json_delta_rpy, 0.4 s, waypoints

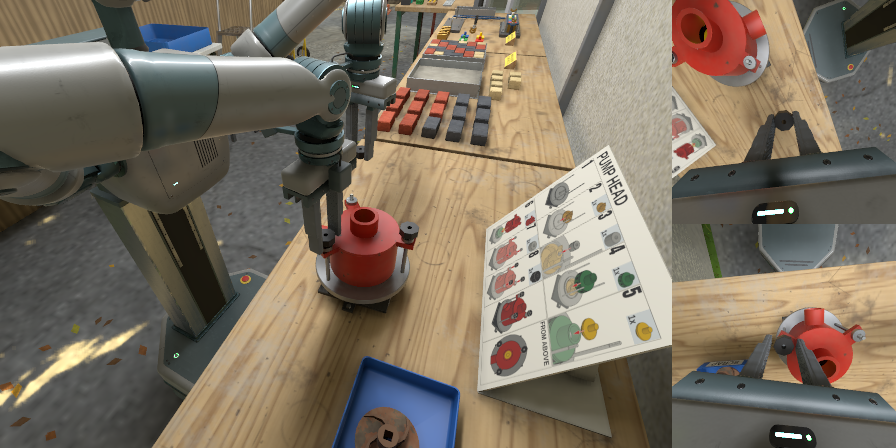R 526 -77 171, 0 0 -100, 11 99 0, 45. L 477 178 201, 0 0 -100, -99 15 0, 32. Base. Camera 753 -444 586, -36 65 -67, 88 47 -2

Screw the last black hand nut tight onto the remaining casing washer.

{"right": {"position": {"x": 0.3, "y": 0.0, "z": -0.3}, "rotation": {"roll": 0.0, "pitch": 0.0, "yaw": 63.5}}, "left": {"position": {"x": -0.4, "y": -0.2, "z": 0.0}, "rotation": {"roll": 0.2, "pitch": 0.0, "yaw": -0.9}, "grip": 0.17}, "base": {"forward": -0.8, "left": -0.3, "turn_left": 0.0}}
